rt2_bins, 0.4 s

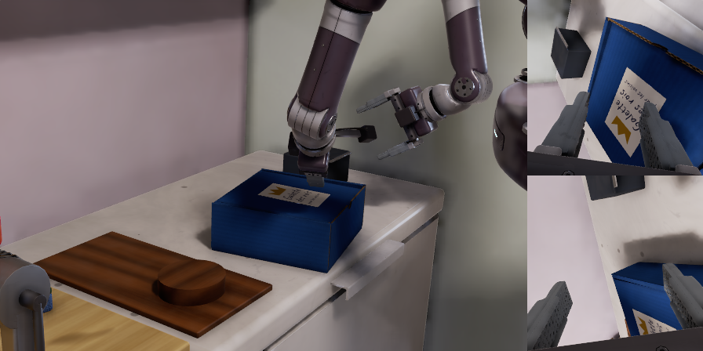R 376 -362 198, 81 -25 -53, -51 15 -85, 94. L 447 -155 172, 10 -79 -61, -6 61 -79, 52. Base. Camera 188 1093 555, 27 -91 -30, -96 -29 4

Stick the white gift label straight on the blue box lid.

0 128 128 128 128 128 128 0 105 164 154 127 128 172 0 128 128 128
